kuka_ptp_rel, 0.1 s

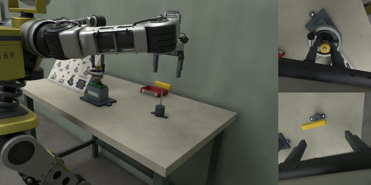R joints 106 65 -92 97 -82 101 -148, 435 -350 214, 0 0 -100, 1 -100 0, 104. L joints 94 18 -82 107 97 -98 -51, 361 12 186, 0 0 -100, -63 78 0, 33. Torso joints 354. Base. Camera -295 -838 388, 72 62 -30, 67 -74 6

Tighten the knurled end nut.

R: PTP_REL {A1 -0.21, A2 0.10, A3 -0.13, A4 0.16, A5 -0.14, A6 -0.32, A7 0.03}
L: PTP_REL {A1 -0.03, A2 0.06, A3 -0.42, A4 0.12, A5 -0.16, A6 0.39, A7 11.52}
SET_torso({t1 2.3})
